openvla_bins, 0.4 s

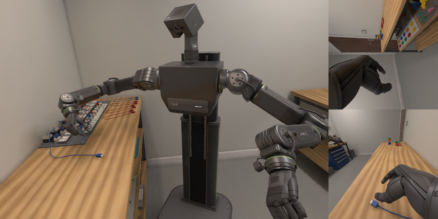R -363 106 896, 73 66 15, -13 36 -92, 17, tips 12 19 105, 13 60 105, 5 36 63, -8 33 56, -18 32 50. L 272 250 397, 39 86 -33, 79 -12 61, 17, tips 13 -19 104, 13 -60 105, 5 -37 62, -8 -34 56, -18 -33 50. Base. Camera 526, -6 -93 -36

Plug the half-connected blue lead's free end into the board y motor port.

129 146 135 128 128 128 52 128 128 128 128 128 128 128 128 128 128 128 128 128 128 128 128 128 128 128 128 128 54 128 128 128 128 128 128 128 128 128 128 128 128 128 128 128 128 128 128
